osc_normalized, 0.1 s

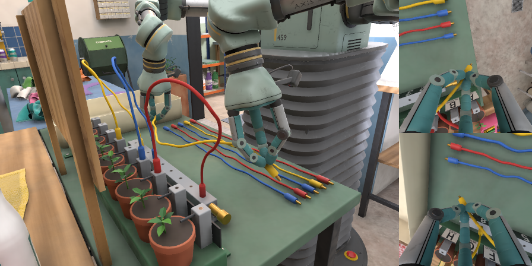R 506 -175 93, -1 -28 -96, 24 93 -27, 1, tips 0 -8 146, 9 3 146, -7 2 147. L 508 267 129, -5 27 -96, -30 91 27, 1, tips 0 8 145, 9 -3 146, -8 -3 146. Base. Camera 826 552 348, -51 -77 -38, -82 57 -5

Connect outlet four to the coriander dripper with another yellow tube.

[0.001, 0.094, 0.045, 0.156, -0.041, -0.035, 1.00, 0.000, 0.000, 0.000, 0.000, 0.000, 0.000, 0.000, 0.000, 0.000, 0.010, -0.025, 0.064, -0.156, -0.051, 0.023, 1.00, 0.000, 0.000, 0.000, 0.000, 0.000, 0.000, 0.000, 0.000, 0.000, 0.000, 0.000, 0.000]
